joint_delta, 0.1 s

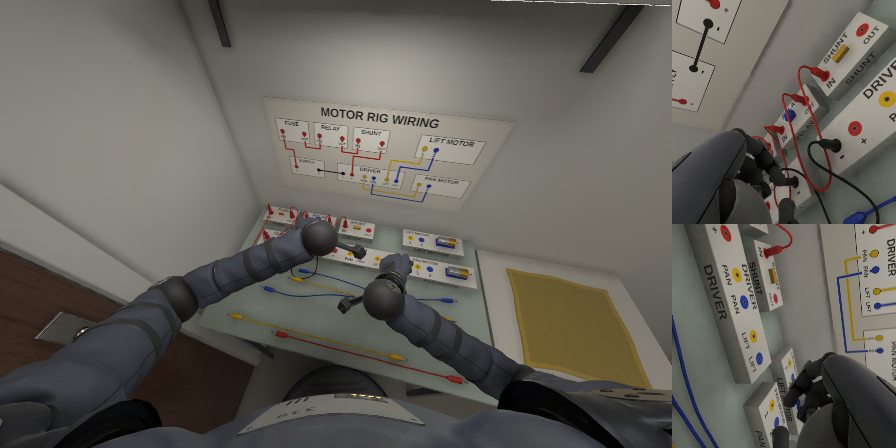R joints 8 25 -51 128 -31 -108 27, 385 -194 101, 4 -59 -81, 100 4 2, 10, tips 17 29 106, 18 65 108, 6 44 74, -10 41 66, -21 39 59. L joints 43 18 -68 108 6 -104 47, 491 64 121, 3 39 -92, -99 16 4, 5, tips 18 -33 107, 18 -61 108, 7 -43 74, -10 -40 66, -21 -39 59. Torso joints 751. Base. Camera 126 -4 676, 62 -2 -78, -4 -100 0

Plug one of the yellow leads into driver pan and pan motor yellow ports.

R393555555535463564490501t500499501i500500500m500500499r500500500l500500500 L488495430505432450509501t500501500i500500500m500500500r500500500l500500500 B500500500
